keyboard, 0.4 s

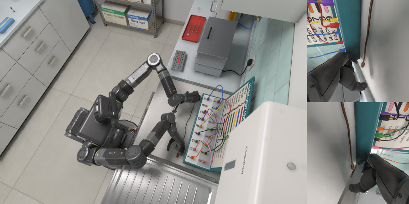R 55 1188 214, -32 57 -76, 93 5 -35, 49, tips 16 3 124, 15 90 125, 7 44 74, -10 40 66, -21 39 60. L 210 1187 617, 27 57 77, -93 -5 36, 48, tips 15 -3 124, 15 -90 125, 7 -43 74, -10 -40 66, -21 -39 59. Base. Camera 1222, -6 90 43, 100 7 0

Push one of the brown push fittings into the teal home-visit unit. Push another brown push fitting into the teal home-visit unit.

R> a1 x1 L> d1 f7 s1 e1
